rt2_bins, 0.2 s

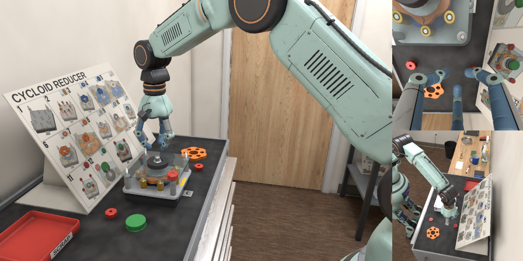R 518 -302 1025, 0 0 -100, 87 -49 0, 34, tips 0 -25 147, 21 12 147, -22 12 147. Base. Camera 222 431 1380, 22 -90 -37, -97 -24 0

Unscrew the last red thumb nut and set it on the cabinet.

0 117 148 147 128 128 58 194 128 128 128 128 128 128 128 128 128 128 128 128
